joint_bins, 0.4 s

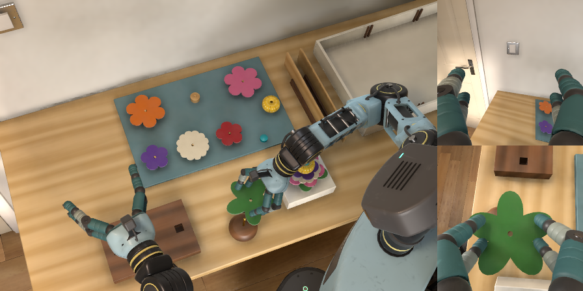R joints 36 46 -53 138 53 -78 104, 368 -40 116, 27 47 -84, 87 -50 0, 61, tips 19 -39 131, 19 39 131, -19 41 131, -19 -40 131. L joints 41 77 -12 129 -120 42 -55, 538 246 472, 93 -36 -7, -37 -93 -1, 112, tips 19 66 131, 19 -66 131, -19 -66 131, -19 66 131. Torso joints 680. Base. Camera 150 486 1476, 24 -39 -89, -82 -56 3

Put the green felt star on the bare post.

125 112 115 120 110 127 133 141 128 128 128 128 128 128 128 127 128 128 129 128 128 128 128 128 128 128 128 255 128 128 128 128 128 128 128 128 128 128 128 128 128 128 128 128
